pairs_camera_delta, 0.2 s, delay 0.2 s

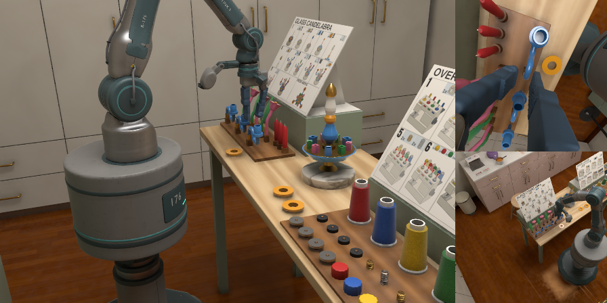R 70 -116 1539, 3 93 35, -96 13 -25, 23. Base. Camera 1330, -5 -93 -36

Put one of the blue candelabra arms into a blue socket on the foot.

position x=+1 y=+39 z=+13 rotation rx=+0.0 ry=+0.0 rz=-0.1 | base forward=+0 left=+0 turn_left=+0.0
